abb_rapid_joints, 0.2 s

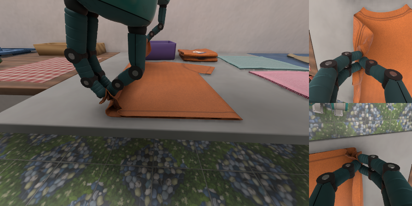R joints 116 31 -77 118 86 -70 16, 314 121 47, -5 30 -95, -13 94 30, 0, tips 0 -8 145, 12 4 147, -12 3 146. L joints 122 43 -82 74 -86 103 -26, 581 126 106, -4 27 -96, 14 -95 -27, 0, tips 0 6 146, 12 -5 147, -12 -5 147. Torso joints 376. Base. Head 11 34. Camera 181 18 117, 81 16 -56, 20 -98 0
T_ROB_R: MoveAbsJ [116.5,30.6,-77.5,118.3,85.7,-69.6,15.9], vmax, fine, tool0;
T_ROB_R: g_MoveTo 0.0;
T_ROB_R: Set_thumb [0.0,-7.8,145.2];
T_ROB_R: Set_index [11.5,3.6,146.7];
T_ROB_R: Set_middle [-11.5,3.2,146.2];
T_ROB_L: MoveAbsJ [122.1,43.4,-82.3,73.9,-86.1,102.7,-25.6], vmax, fine, tool0;
T_ROB_L: g_MoveTo 0.0;
T_ROB_L: Set_thumb [0.0,5.9,145.8];
T_ROB_L: Set_index [11.5,-5.4,147.1];
T_ROB_L: Set_middle [-11.5,-5.4,146.6];
Set_torso [376.0];
Set_base [0.0,0.0,0.0];
Set_head [11.5,34.4];

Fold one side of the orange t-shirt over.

T_ROB_R: MoveAbsJ [114.0,33.7,-77.2,121.3,83.0,-66.7,15.6], vmax, fine, tool0;
T_ROB_R: Set_thumb [0.0,20.6,127.6];
T_ROB_R: Set_index [11.5,-19.1,133.2];
T_ROB_R: Set_middle [-11.5,-18.1,133.9];
T_ROB_L: MoveAbsJ [122.8,37.3,-85.4,68.5,-86.3,102.9,-25.4], vmax, fine, tool0;
T_ROB_L: Set_thumb [0.0,-23.8,126.4];
T_ROB_L: Set_index [11.5,18.9,133.5];
T_ROB_L: Set_middle [-11.5,17.9,134.2];
Set_base [-0.1,0.1,0.0];
Set_head [11.3,34.4];
